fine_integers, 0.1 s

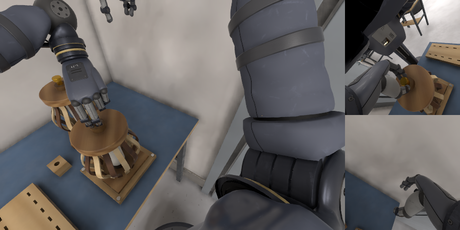R 596 -237 453, 0 0 -100, 33 -94 0, 58, tips 15 10 125, 24 83 126, 6 84 126, -10 40 66, -22 39 59. L 443 -49 282, 0 0 -100, 99 -17 0, 23, tips 18 -27 125, 25 -66 126, 6 -66 125, -10 -41 56, -22 -42 51. Base. Camera 113 -49 569, 53 -42 -73, -62 -79 0
59581,-23738,45285,30931,5285,-20,5847,1472,999,12460,2377,8335,12572,619,8356,12557,-987,4033,6589,-2167,3927,5923,44289,-4892,28151,24004,20191,11,2340,1831,-2745,12481,2454,-6608,12596,551,-6563,12494,-978,-4089,5629,-2198,-4176,5106,0,0,0

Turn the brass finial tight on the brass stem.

59587,-23752,45282,30932,5284,-18,5877,1483,934,12458,2375,8353,12573,615,8425,12554,-987,4033,6594,-2149,3929,5934,44306,-4903,29709,24019,20174,13,3394,1733,-1991,12431,2456,-7404,12542,551,-7363,12491,-983,-4032,5825,-2182,-4077,5302,0,0,-1
